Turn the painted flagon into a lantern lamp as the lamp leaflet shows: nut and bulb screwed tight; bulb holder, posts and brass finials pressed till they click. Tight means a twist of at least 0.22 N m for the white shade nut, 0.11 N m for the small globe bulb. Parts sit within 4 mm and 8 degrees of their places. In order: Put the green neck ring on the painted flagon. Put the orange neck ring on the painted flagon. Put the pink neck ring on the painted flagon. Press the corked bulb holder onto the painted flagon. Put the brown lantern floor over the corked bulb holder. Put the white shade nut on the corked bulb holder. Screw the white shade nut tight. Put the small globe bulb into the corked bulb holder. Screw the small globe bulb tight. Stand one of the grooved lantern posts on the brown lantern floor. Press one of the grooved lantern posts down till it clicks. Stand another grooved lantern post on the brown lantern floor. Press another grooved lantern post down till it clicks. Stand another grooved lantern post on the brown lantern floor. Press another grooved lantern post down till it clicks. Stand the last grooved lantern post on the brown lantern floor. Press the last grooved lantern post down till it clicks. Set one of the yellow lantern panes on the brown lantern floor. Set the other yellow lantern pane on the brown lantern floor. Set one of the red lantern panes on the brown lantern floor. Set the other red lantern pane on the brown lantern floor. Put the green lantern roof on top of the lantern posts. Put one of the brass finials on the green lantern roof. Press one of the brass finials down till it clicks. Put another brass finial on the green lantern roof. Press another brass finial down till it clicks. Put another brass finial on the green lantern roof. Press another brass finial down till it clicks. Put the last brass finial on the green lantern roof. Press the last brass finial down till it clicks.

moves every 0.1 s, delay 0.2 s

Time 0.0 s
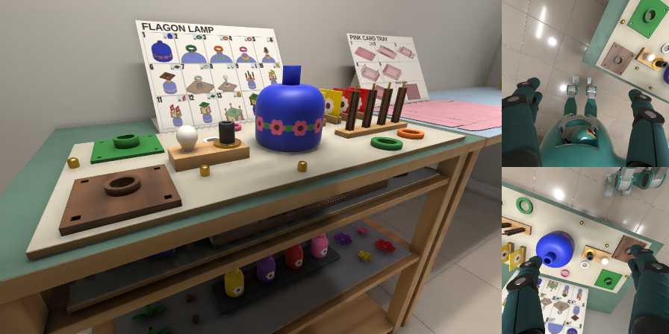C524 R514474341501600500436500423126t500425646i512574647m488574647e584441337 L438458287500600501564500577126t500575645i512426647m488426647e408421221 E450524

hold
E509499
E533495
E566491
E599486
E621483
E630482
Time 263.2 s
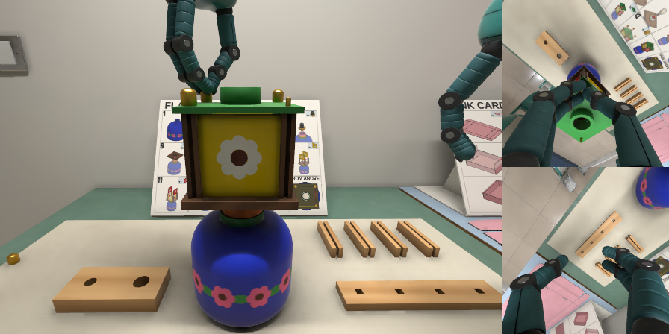C517 R563512307500600498428501569050t500466646i512533647m488533647e621443262 L487495335500600500571500570000t500504644i512493646m488491646e427448292 E500517

L500494500t500497498i500503498m500505498
L498481500t500507500i500495500m500497499
L492480501t500515502i500489501m500491500
L483492500t500516502m500489501
L468512501i500492501
L456526502
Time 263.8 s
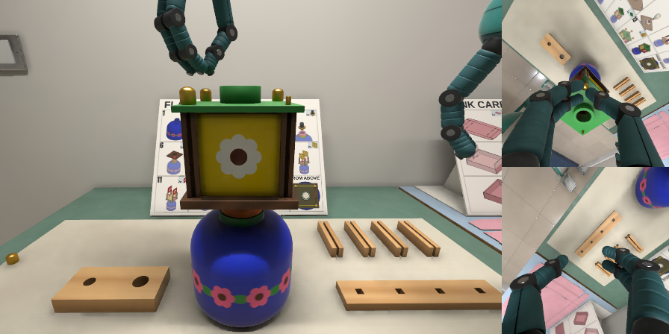C517 R563512307500600499428501569050t500466646i512533647m488533647e621443262 L484489335500600500571500570007t500512645i512488646m488488646e427445291 E500517

L450535502t500501500
L449538501
L449540501
L449541501e465515484
L449542502
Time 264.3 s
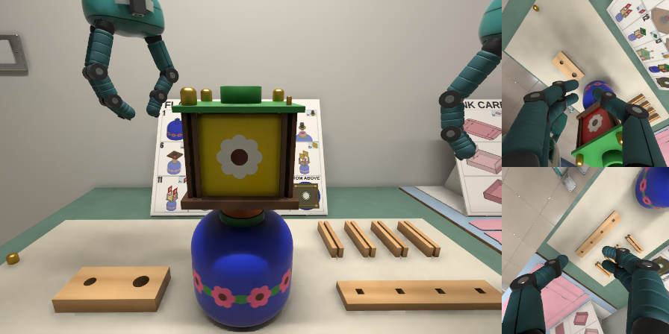C517 R563512307500600498428501569050t500466646i512533647m488533647e622443262 L460505336500600500571500570020t500519645i512482647m488482647e408453287 E500517

L450542502
L451541502
L450543501
L450543501
L451543501
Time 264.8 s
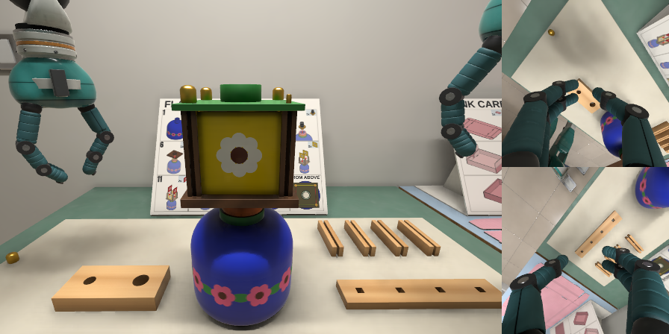C517 R563512307500600499428501569050t500466646i512533647m488533647e622443262 L433527337500600500571501570020t500519645i512482647m488482647e391461278 E500517

L452543502
L455540502
L464532501
L475523500
L487512500
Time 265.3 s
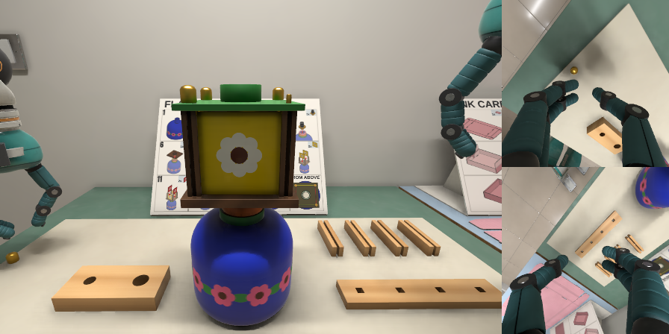C517 R563512307500600498428501569050t500466646i512533647m488533647e622443262 L407550337499600499571501570020t500519645i512482647m488482647e383471271 E500517

hold
hold
hold
hold
L501510499
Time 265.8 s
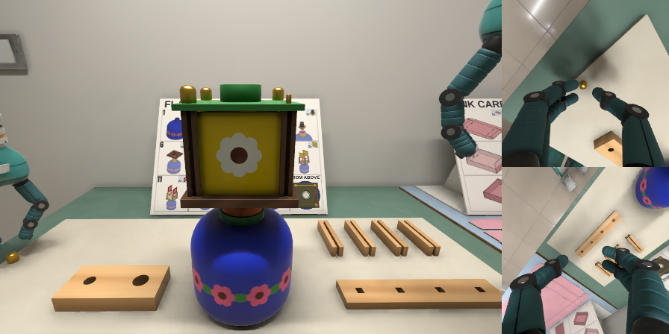C517 R563512307500600498428501569050t500466646i512533647m488533647e622443262 L402554337499600500571501570020t500519645i512482647m488482647e382474270 E500517

L501519498500499499500
L501520498
L500513500
L500507500
hold
